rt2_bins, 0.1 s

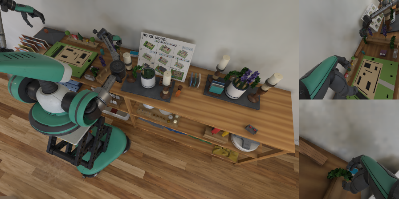R 700 -11 926, 0 -4 -100, 99 -17 1, 42, tips 15 19 125, 24 76 126, 6 76 126, -10 40 66, -21 39 60. L 478 430 1178, 1 0 -100, -82 58 -1, 64, tips 14 -7 125, 24 -86 126, 7 -86 125, -10 -40 66, -21 -39 60. Base. Camera -138 -660 1815, 45 20 -87, 37 -93 -2

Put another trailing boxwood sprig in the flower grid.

0 128 128 128 128 128 128 162 128 129 128 128 128 128 128 128 128 128 128 128 128 128 128 128 128 128 128 128 128 84 128 128 128 128 128 128 128 128 128 128 128 128 128 128 128 128 128 128
